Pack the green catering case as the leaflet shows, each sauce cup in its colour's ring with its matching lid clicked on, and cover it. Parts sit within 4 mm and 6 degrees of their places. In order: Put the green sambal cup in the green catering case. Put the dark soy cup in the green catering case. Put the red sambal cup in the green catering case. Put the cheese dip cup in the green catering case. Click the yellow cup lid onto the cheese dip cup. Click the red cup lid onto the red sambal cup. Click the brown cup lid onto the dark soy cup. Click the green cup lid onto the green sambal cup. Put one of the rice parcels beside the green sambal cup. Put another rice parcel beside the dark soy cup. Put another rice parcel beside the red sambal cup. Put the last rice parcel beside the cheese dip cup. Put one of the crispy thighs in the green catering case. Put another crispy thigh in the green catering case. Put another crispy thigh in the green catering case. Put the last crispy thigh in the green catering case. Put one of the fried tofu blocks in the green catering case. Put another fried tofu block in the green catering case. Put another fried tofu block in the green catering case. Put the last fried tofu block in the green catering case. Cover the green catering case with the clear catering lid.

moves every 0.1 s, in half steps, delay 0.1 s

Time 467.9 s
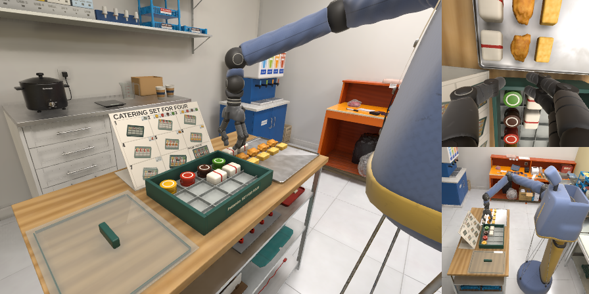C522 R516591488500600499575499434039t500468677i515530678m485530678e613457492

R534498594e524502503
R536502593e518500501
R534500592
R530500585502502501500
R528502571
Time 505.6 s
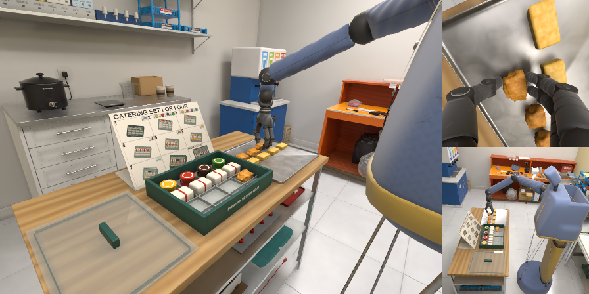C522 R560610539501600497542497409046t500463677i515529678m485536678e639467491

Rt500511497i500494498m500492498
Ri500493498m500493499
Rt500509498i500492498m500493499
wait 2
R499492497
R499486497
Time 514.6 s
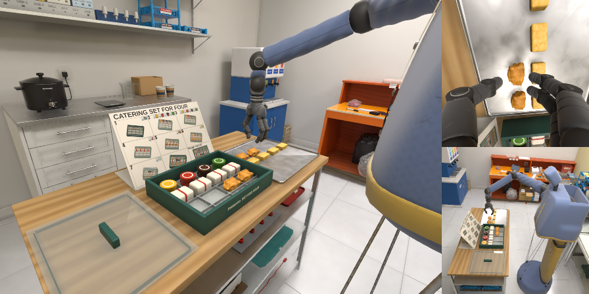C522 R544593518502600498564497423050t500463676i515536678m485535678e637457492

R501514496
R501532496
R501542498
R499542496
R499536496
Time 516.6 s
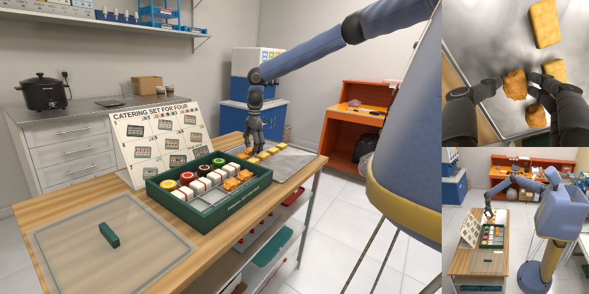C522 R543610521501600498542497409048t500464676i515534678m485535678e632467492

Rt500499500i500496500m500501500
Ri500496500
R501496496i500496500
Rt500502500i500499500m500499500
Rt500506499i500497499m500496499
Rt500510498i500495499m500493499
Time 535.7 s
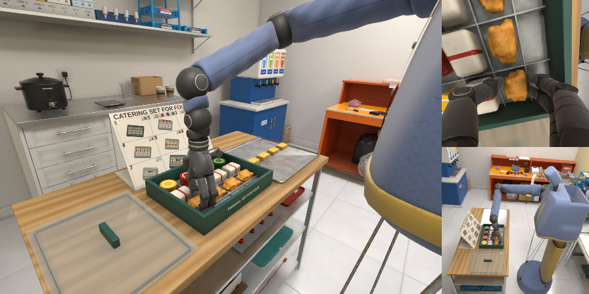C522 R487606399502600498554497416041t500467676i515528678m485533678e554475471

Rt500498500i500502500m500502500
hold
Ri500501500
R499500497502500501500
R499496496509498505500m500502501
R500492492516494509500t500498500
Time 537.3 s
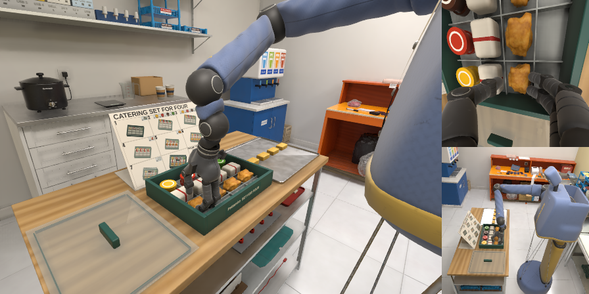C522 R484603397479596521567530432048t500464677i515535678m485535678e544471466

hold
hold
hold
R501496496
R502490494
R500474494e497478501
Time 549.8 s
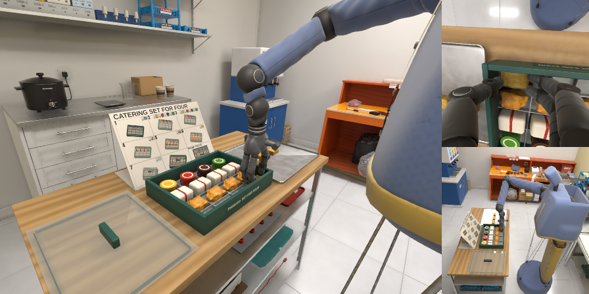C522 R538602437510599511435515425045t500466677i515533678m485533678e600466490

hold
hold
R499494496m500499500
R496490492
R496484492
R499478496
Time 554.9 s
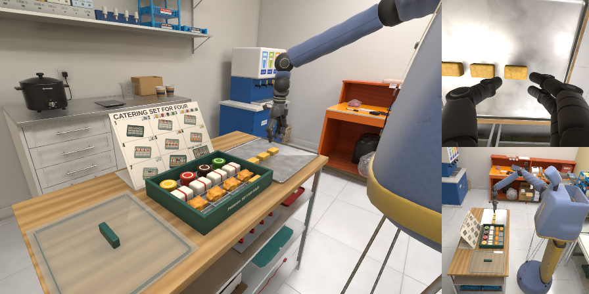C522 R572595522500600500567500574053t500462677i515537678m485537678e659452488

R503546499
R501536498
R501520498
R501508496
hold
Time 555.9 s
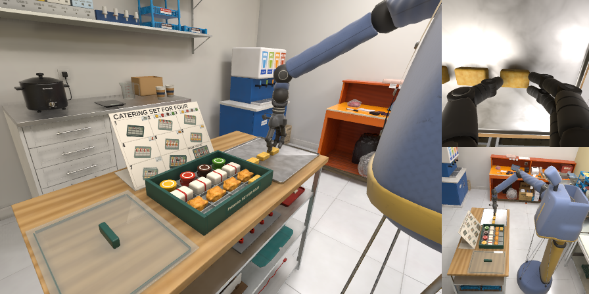C522 R572605522500600500567500574045t500466677i515533678m485534678e656456489

Rt500506500i500499500m500495500
Rt500506500m500495500
Rt500504499i500497499m500497499
Rt500506497i500494498m500495498
Rt500507497i500493498m500494498
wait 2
R499494496
R499492496e491494503
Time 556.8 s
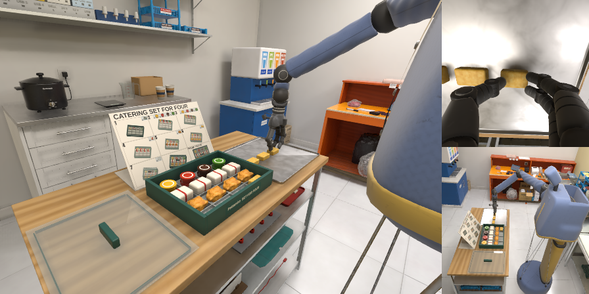C522 R572605522500600500567500574037t500470676i515530678m485530678e656456489

R499488497e494494500
R501482498
R501468496
R499450496
R495432488
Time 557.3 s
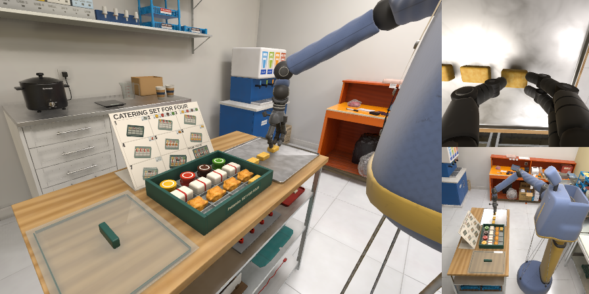C522 R572599522500600501567500574035t500471676i515529678m485529678e659453488

R491422474
R474432448
R462454421e482484503
R454478406499498497500e469490507
R451490401e468496509
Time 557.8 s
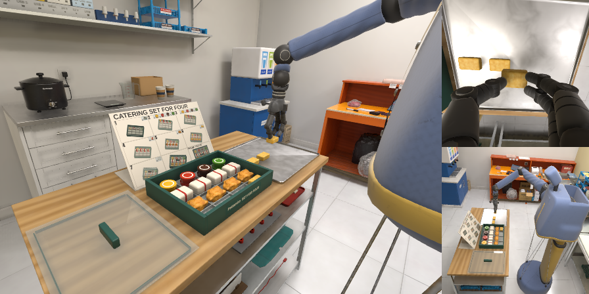C522 R564584506500600501567499574035t500472676i515529678m485529678e659447488

R453496400e462500509
R455498400
R453498400
R452496399
R452498399e441506509
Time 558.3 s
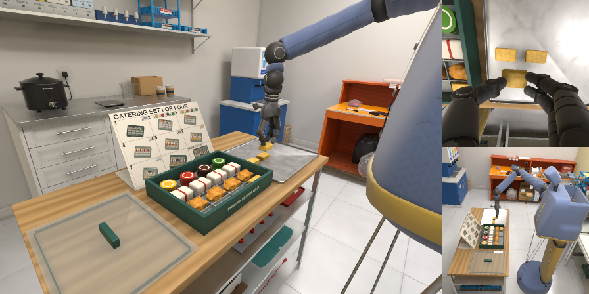C522 R551584479500600501567499575034t500472676i515529678m485529678e646448491

R453498400e439500508
R453496400497498501500e438504506
R453496400e432508504
R453496402e420506502
R453498402
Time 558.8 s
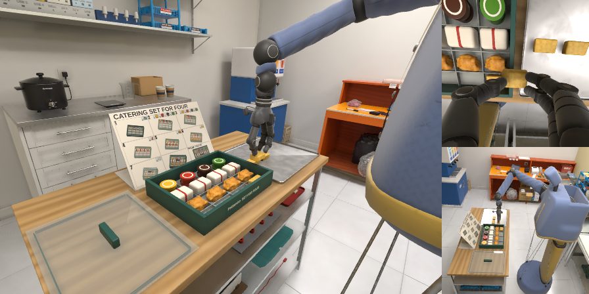C522 R538584452500600500566500575034t500472676i515529678m485529678e624448492

R453498400500498500500
R455500400
R457498409e416510489
R463504422e424510489
R475512444e450518491
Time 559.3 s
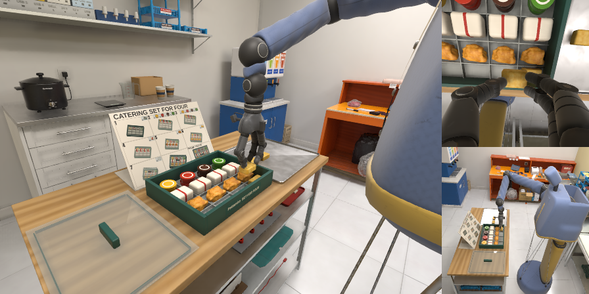C522 R526585426501600500565499576034t500472676i515528678m485529678e598451490

R485518468
R498518485
R499500496
hold
hold
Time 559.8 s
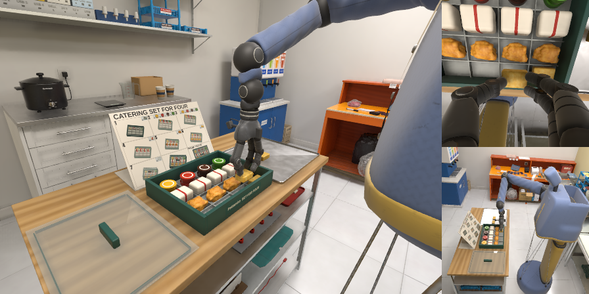C522 R525589423500600500565500576034t500472676i515528678m485529678e594454489

hold
R501516496
R502538492
R504552493
R504554495
R501542496e499528497
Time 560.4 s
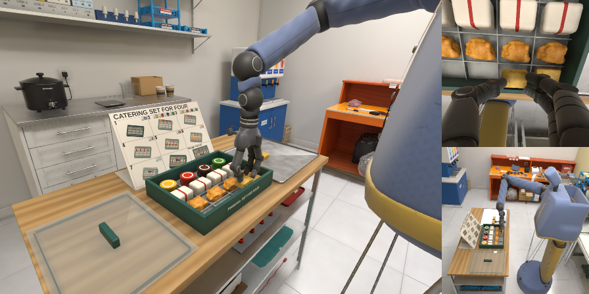C522 R525598422501600500565500576034t500472676i515528678m485529678e592462488

R501528496t500504499i500497499
R501512496t500502500i500499500m500499500
Rt500497500i500502500m500502500
Rt500494501i500504501m500504501
hold
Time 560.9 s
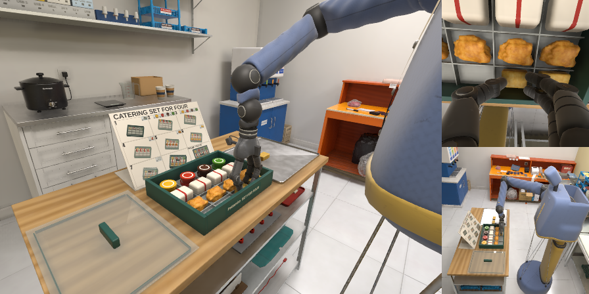C522 R525603422501600500565500576034t500472676i515529678m485529678e591464488

Rm500505500
Rt500498500m500505500
hold
Rm500505501
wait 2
R503494497m500504501
R503488497
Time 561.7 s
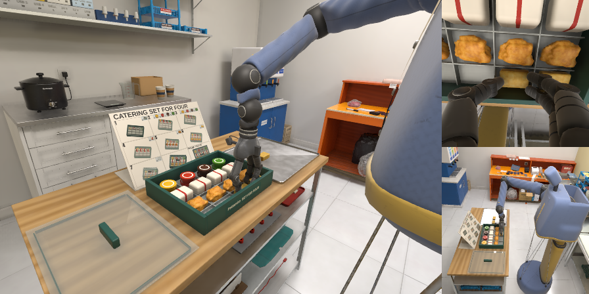C522 R525603422500600500565500576044t500466677i515532678m485532678e591464488

R503472497
R504454499t500496500i500504500m500507500
R507440511i500505500m500507500
R513436531
R523458560500502500500m500500499e574464512
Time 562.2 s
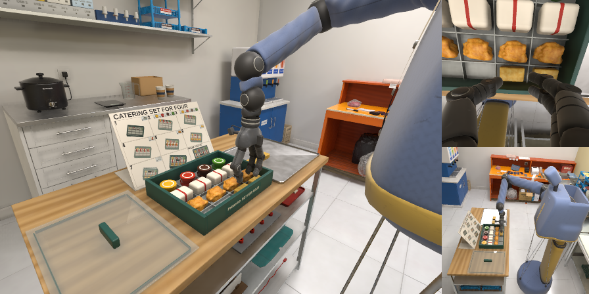C522 R527591425500600500565500576053t500462677i515536679m485540679e598456490

R532482585m500497500e586478514
R536496595e589490511
R536500595m500498500e586496508
R536502593e580498504
R536502593e579498501
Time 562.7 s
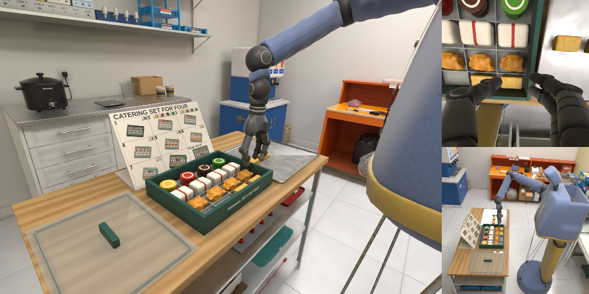C522 R535590449500600499566500575053t500462677i515537679m485538678e617452492

R536502593e573496500
R536500595502502501500
R536502595
R538504593
R536500593e545496495
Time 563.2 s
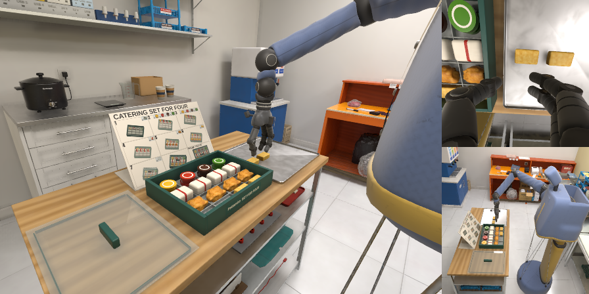C522 R545591476500600499566501575053t500462677i515537679m485537678e637451492

R534502592
R532500585
R529500574503502499500
R522498557
R515498540
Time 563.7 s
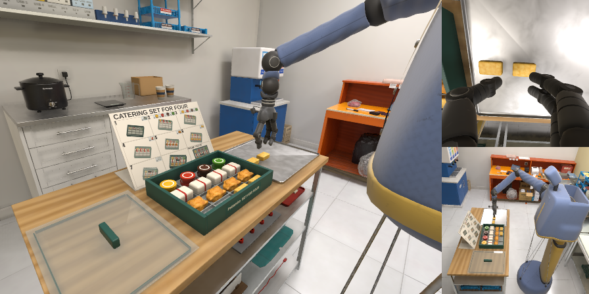C522 R554592500500600500567500574053t500462677i515537679m485537678e647450491

R507498519
hold
R501496496
R501496498500500500500
hold
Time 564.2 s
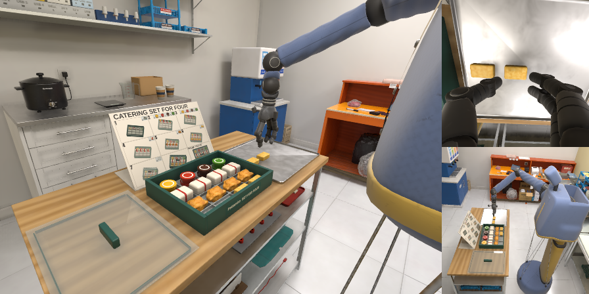C522 R556593504500600500567500574053t500462677i515537679m485537678e649451490

hold
hold
R501514496
R501532496
R501542498e484520504
R503546499e482522503
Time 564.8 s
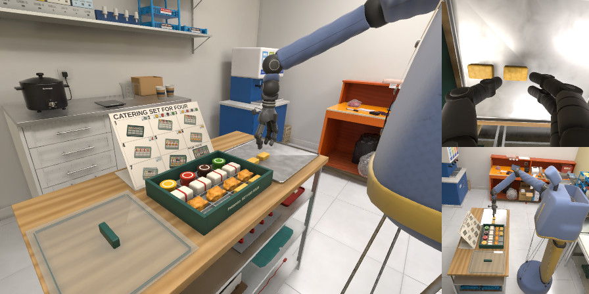C522 R556598504500600500567500574053t500462677i515537679m485537678e646453491

R501536498e487522502
R501522498e491516501
Re496508501
R501498496
hold
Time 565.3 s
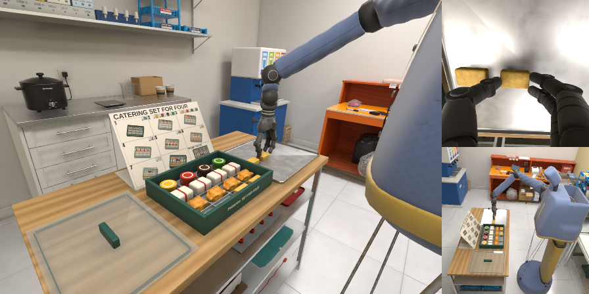C522 R556605504500600500567500574053t500462677i515537679m485537678e644456491

Rt500504500i500495500m500495500
Rt500505500i500494500
Rt500505500m500495500
Rt500505500i500494500m500495500
Rt500505500i500494500m500495500
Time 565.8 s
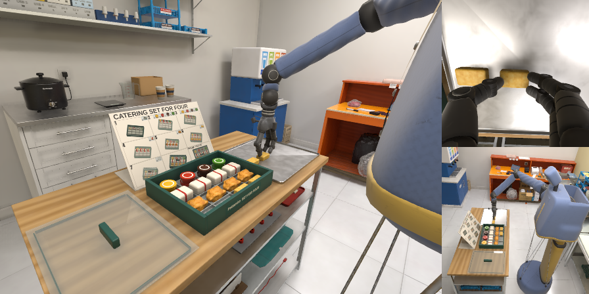C522 R556605504500600500567500574043t500467677i515532679m485532678e644456491

Rt500505500i500494500m500495500
Rt500503499i500497499m500498499
Rt500506498i500495498m500496498
Rt500507498i500494498m500495498
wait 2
R501494498t500506498
R501492498
R499488497
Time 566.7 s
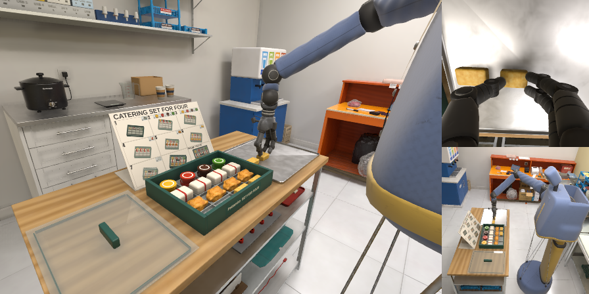C522 R556605504500600500567500574037t500470677i515529678m485530678e645456491

R499482497
R501468498
R499452496
R496432486
R489420476
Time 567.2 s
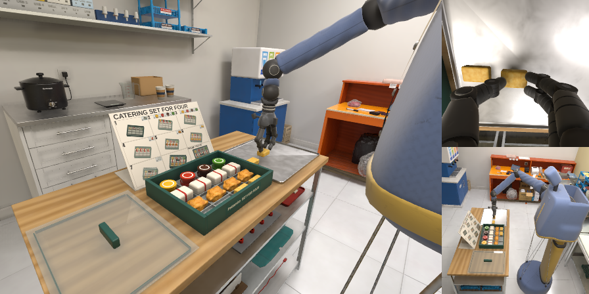C522 R556599504500600500567500574035t500471676i515528678m485529678e647453491

R478432449e494472500
R465454422e476482503
R456476407e463496505
R453492400e448502507
R453496400498498499500i500497499e446504506
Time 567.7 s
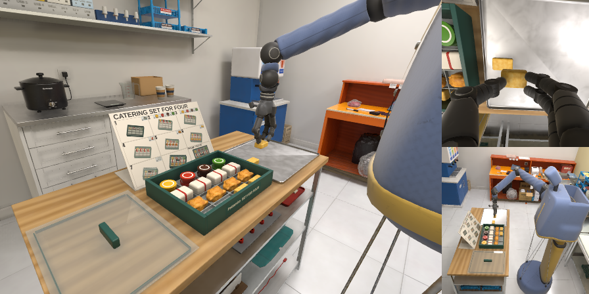C522 R548584486500600501567500574035t500471676i515528678m485528677e641447491

R455498400e442508505
R456498398e440510505
R453494400e432504502
R456498398e429510501
R455498400e423506499
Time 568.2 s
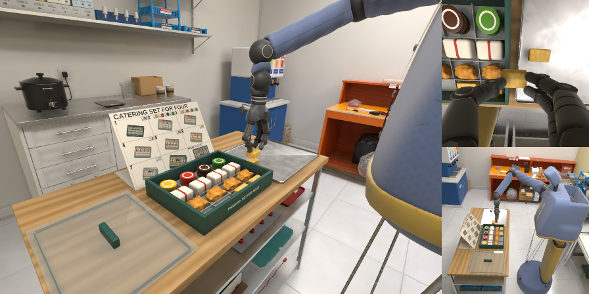C522 R535584459500600500567500575035t500471676i515528678m485528677e622448492

R455498400
R453498400500498500500
R455498400
R455496400e413510484
R455498400e408510480
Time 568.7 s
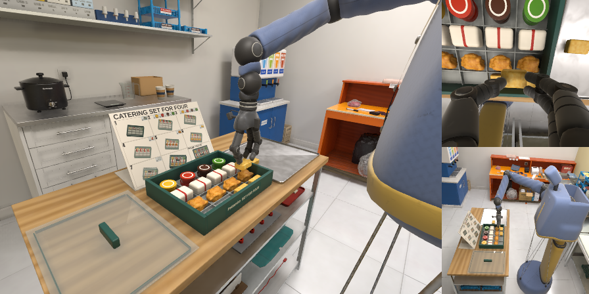C522 R523584434500600500566499575034t500471676i515528678m485528677e601450490

R457496403e407512476
R457496409e415512476
R466506420e426522475
R475516444e449522482
R489524469e477524493
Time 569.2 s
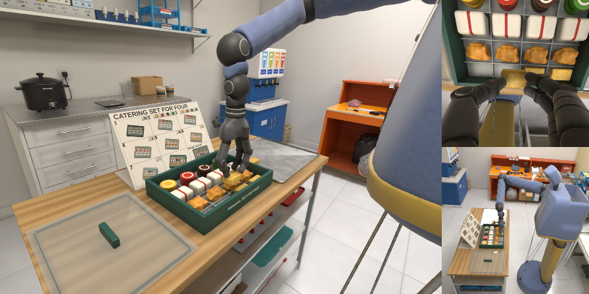C522 R511586407501600500566499575034t500471676i515528678m485528677e572454482

R495510488
R502502494
hold
hold
hold
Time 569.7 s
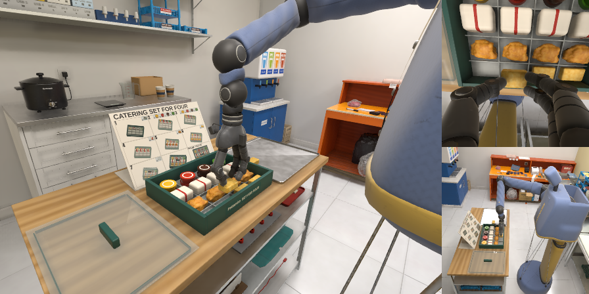C522 R510588405500600500566500575034t500471676i515528678m485528677e570455481

R501518496
R501538496
R501552496
R501554498
R501544496
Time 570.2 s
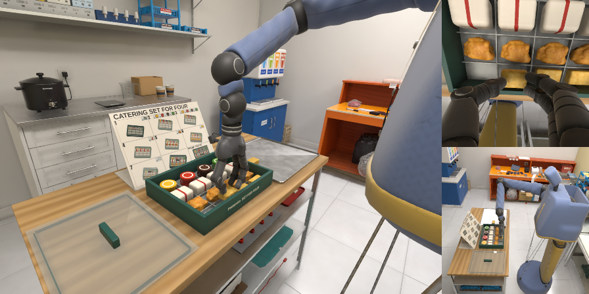C522 R510599405501600500566500575034t500471676i515528678m485528677e569464480

R501528496
R501512496t500502499i500499499m500499500
Rt500498500i500502500m500502500
Rt500495501i500504500m500504501
R502496494i500505501m500505501
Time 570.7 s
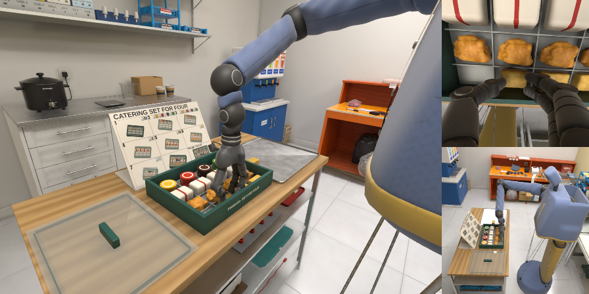C522 R510603405501600500566500575035t500470676i515528678m485528677e569467480

Rm500505501
Ri500502500
Rm500505501
hold
Rm500505501
Rm500505500
Rm500505500
R503494497m500505500
R503486497m500505500
R503472497
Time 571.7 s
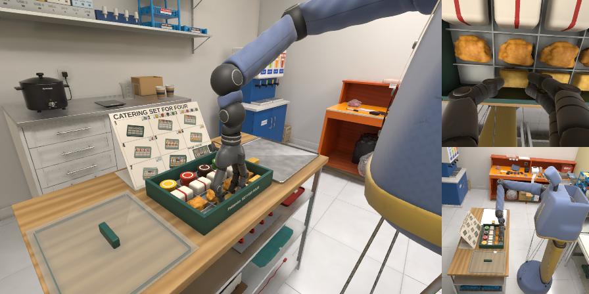C522 R510603405500600500566500575044t500466677i515533678m485533678e569466480

R503456499t500495500i500504500m500507500e508466507
R507442513m500506500
R511440531m500505500
R522458559i500502500m500499500
R531482583m500497500
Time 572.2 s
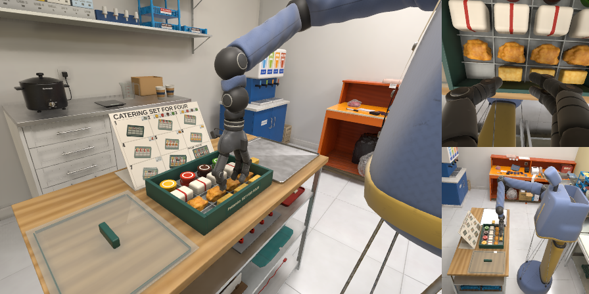C522 R512590410500600500566500575054t500462677i515536678m485541678e579456484

R534496592e593484531
R534502594500502500500m500498500e591490524
R534502594e590494521
R535504590m500499500e587498516
R534500594e580488512
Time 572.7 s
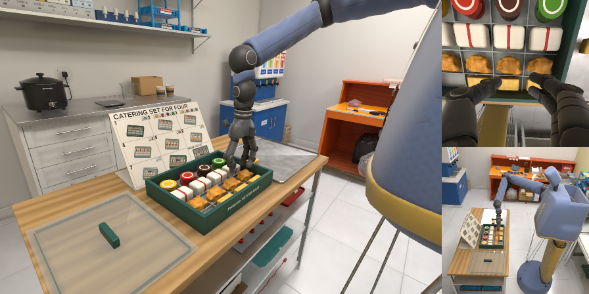C522 R521590434500600499566500575053t500461677i515537678m485538678e599453490

R536504593
R534500594
R534502592
R534502592502502501500
R533502590
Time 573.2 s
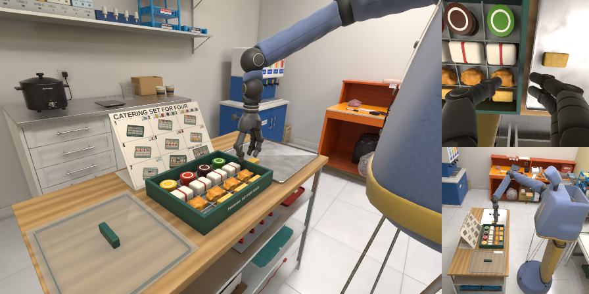C522 R532591464500600499566501575053t500461677i515537678m485537678e624451492

R531500583e546494500
R528500573
R520500556
R515500538
R509498519
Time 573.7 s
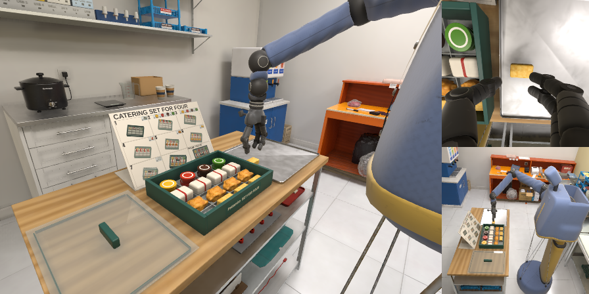C522 R539593483500600500567501574053t500461677i515537678m485537678e632451492

hold
R499496497
hold
hold
hold
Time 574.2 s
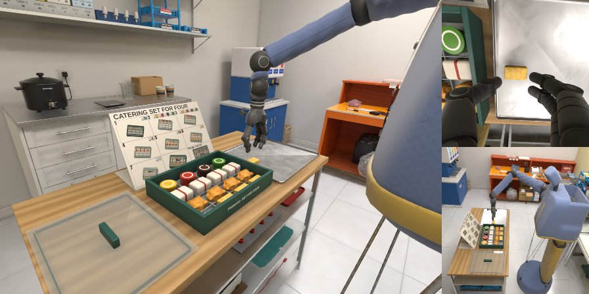C522 R540593486500600500567500574053t500461677i515537678m485537678e633451492

R501514496
R501532496
R501544498
R501544498
R503536497
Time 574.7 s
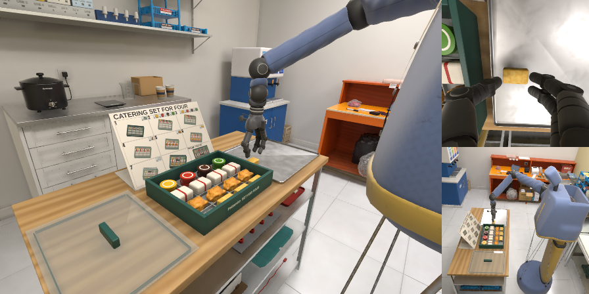C522 R540602486500600500567500574053t500461677i515537678m485537678e631456492

R501522498
R501508496
R501500496500500500500
hold
Rt500505500i500496500m500496500
Ri500495500m500495500
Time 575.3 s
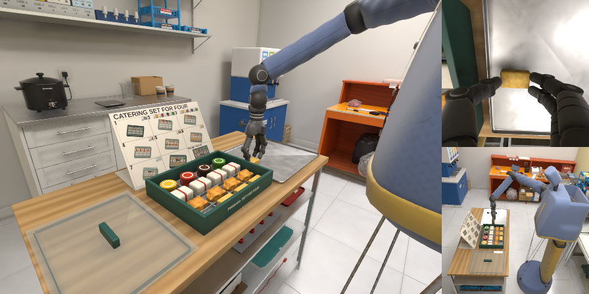C522 R540606486500600500567500574053t500461677i515537678m485537678e630458492

Rt500505500i500495500m500495500
Rt500505500i500495500m500495500
Rt500505500i500495500m500495500
Rt500505500i500495500m500495500
Rt500502500i500499500m500499500
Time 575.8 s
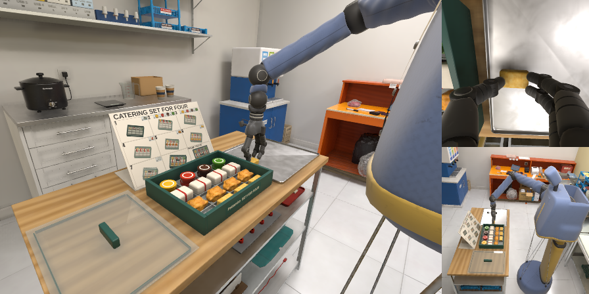C522 R540605486500600500567500574041t500468677i515531678m485531678e630458492

Rt500505498i500497499m500497499
Rt500507497i500495498m500495498
Rt500507498
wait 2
R499494497
R499492497
R499488496
R501482496e497488501
R501468498
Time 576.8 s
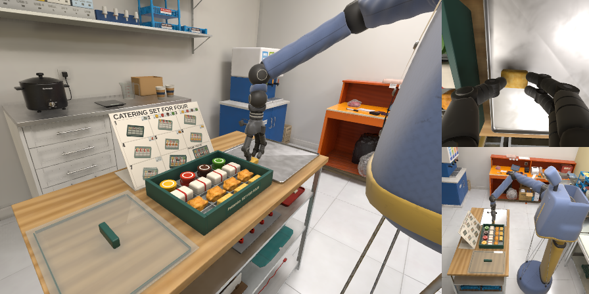C522 R540604486500600500567500574036t500471676i515530678m485530678e630456492

R499452496
R497434489
R492424479
R479432452
R465450422
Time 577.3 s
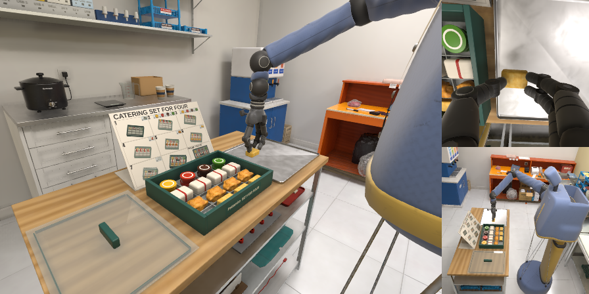C522 R539589483499600500567500574035t500472676i515529677m485530677e633448492

R457474407e441490501
R455490402e433498500
R455498400e431506500
R457500401e430508497
R457496401500498500500
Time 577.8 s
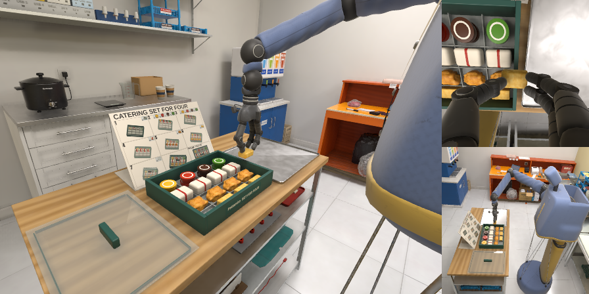C522 R527584457500600500567500574035t500472676i515529677m485529677e614447492

R458498399
R455494402
R457498401
R457498401e414512480
R457498401497498501500e412508475
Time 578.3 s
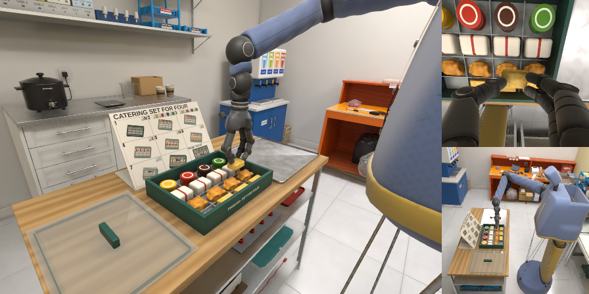C522 R515584430500600500566499575035t500472676i515529677m485529677e589450487

R457496403
R455496400
R458500399
R457498403
R461500410e413510456
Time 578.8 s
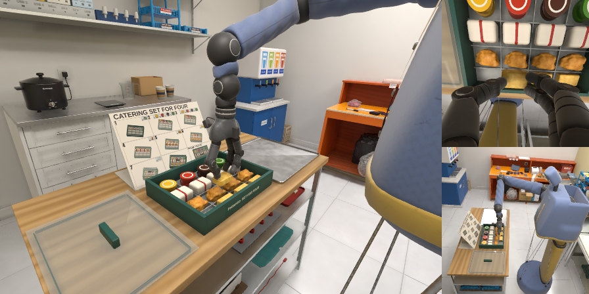C522 R504584406500600500566500575035t500472676i515529677m485529677e568453480

R466504420e428508461
R477512447
R489520469
R496514486
hold
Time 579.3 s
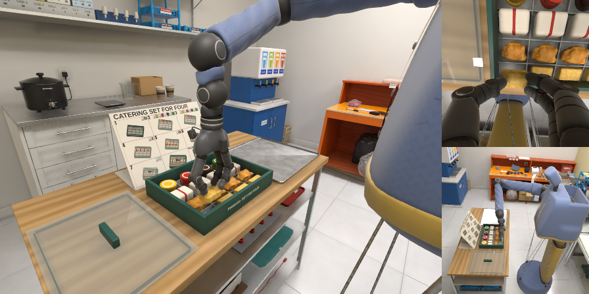C522 R496587389500600500566500575035t500472676i515529677m485529677e550456471

R501498498
hold
hold
R501518498502498501500
R501538498
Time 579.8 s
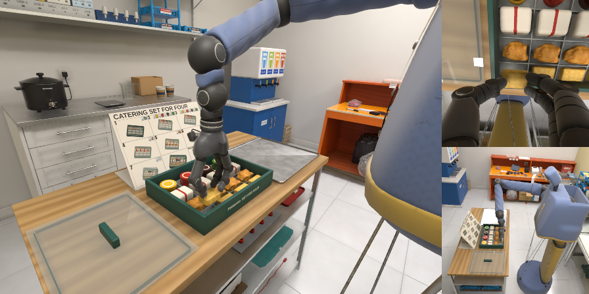C522 R496589388500600499566501575035t500472676i515529677m485529677e550458470

R501552498
R503556499
R503546497500500500500
R499528497
R501512496t500501499i500499500m500499500
